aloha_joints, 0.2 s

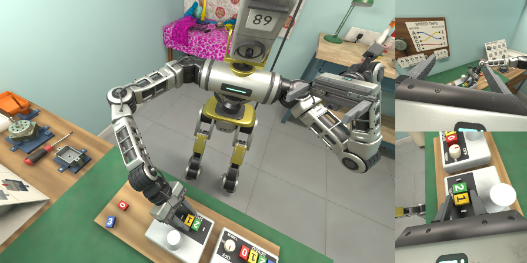R joints 86 33 -95 78 -58 48 -50, 552 -37 71, 12 70 -71, 98 -18 0, 40. L joints 65 49 4 139 -99 83 19, 350 171 445, 77 -63 -7, -62 -74 -25, 110. Torso joints 324. Base. Camera 711 -8 678, -65 -13 -75, -28 96 8
[1.139, 0.860, 0.065, 2.429, -1.724, 1.442, 0.334, 1.00, 1.505, 0.580, -1.665, 1.356, -1.014, 0.835, -0.878, 0.37, 0.324, 0.000, 0.000, 0.000]

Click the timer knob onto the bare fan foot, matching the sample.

[1.140, 0.860, 0.064, 2.429, -1.724, 1.442, 0.335, 1.00, 1.546, 0.647, -1.681, 1.446, -1.040, 0.810, -0.792, 0.41, 0.324, 0.000, 0.000, 0.000]
